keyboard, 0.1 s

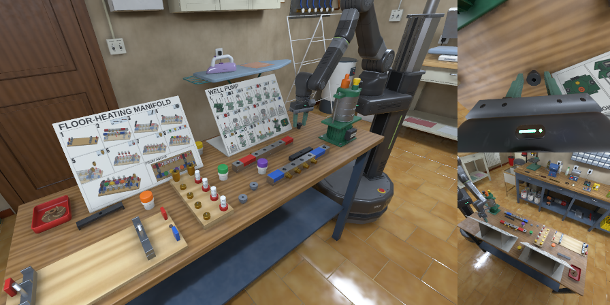R 353 491 1059, 0 100 0, -96 0 -29, 43. Base. Camera 1297, -2 52 85, 100 4 0

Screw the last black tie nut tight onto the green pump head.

> x40
